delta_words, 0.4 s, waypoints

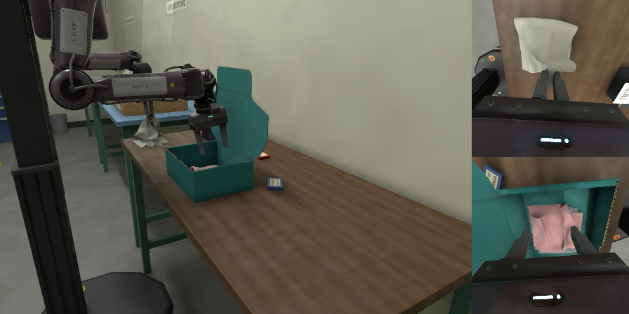R -71 304 972, 15 99 8, -86 17 -48, 70. L -404 311 1487, 8 100 5, 87 -9 48, 10. Base. Camera 446, 0 33 94, 100 0 0

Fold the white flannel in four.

R up 1 tipleft 1 L left 10 up 40 away 30 tipaway 2 tipright 4 close 5 B500500500
